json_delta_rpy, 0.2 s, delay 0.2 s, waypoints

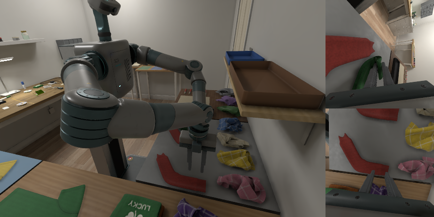R 569 -300 859, 0 1 -100, 100 -1 0, 38. L 440 126 795, -47 67 -57, -33 47 82, 16. Camera 591 -769 1377, -27 85 -46, 96 28 -5

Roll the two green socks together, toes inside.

{"right": {"position": {"x": -0.4, "y": 0.4, "z": -0.3}, "rotation": {"roll": 0.2, "pitch": -0.4, "yaw": 0.0}}, "left": {"position": {"x": 4.1, "y": -7.1, "z": 2.0}, "rotation": {"roll": -0.6, "pitch": -0.5, "yaw": -0.2}, "grip": 0.16}}
